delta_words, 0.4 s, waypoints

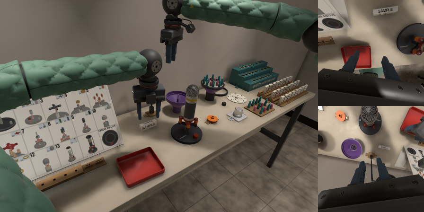R 58 251 769, 0 100 -1, -51 0 -86, 30. L -25 416 589, 0 100 0, 97 0 24, 59. Camera 587, 2 54 84, 100 -4 0

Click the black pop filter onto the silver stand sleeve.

R left 37 down 1 away 32 tipaway 1 cw 52 L right 0 tipaway 0
